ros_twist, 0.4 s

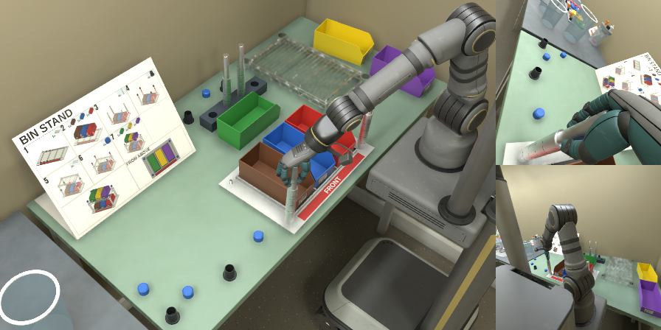R 263 405 169, -1 -1 -100, 64 77 -2, 11, tips 13 26 104, 19 51 106, 3 48 105. Base. Camera -198 1104 1146, 44 -51 -74, -75 -66 1

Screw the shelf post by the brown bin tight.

twist: {linear: {x: 0.002, y: 0.001, z: 0.003}, angular: {x: 0.00, y: -0.02, z: -1.93}}
gripper: {position: 0.000}
thumb: {thumb_x: 0.000, thumb_y: 0.000, thumb_z: 0.000}
index: {index_x: 0.000, index_y: 0.000, index_z: 0.000}
middle: {middle_x: 0.000, middle_y: 0.000, middle_z: 0.000}
cmd_vel: {linear: {x: 0.000, y: 0.000}, angular: {z: 0.000}}
